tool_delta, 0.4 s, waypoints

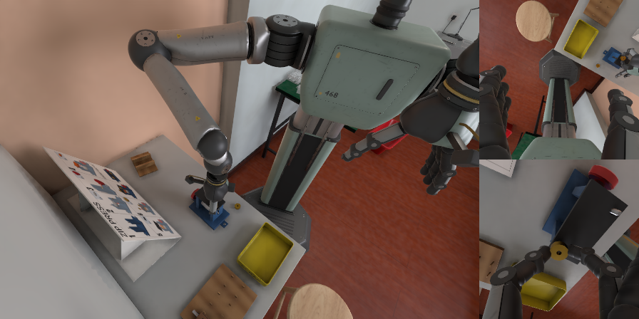R 2 693 385, 1 100 0, 10 0 100, 18, tips 0 -19 145, 23 101 130, 0 17 146, -23 98 133. L 318 285 259, 0 100 0, -96 0 28, 126, tips 0 76 145, 23 -74 147, 0 -74 147, -23 -74 147. Base. Camera 1560, 10 75 65, 99 -13 0

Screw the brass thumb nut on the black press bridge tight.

R500500499499500608484t500515494i500490508m500478490r500492506 L500500500 B500500500
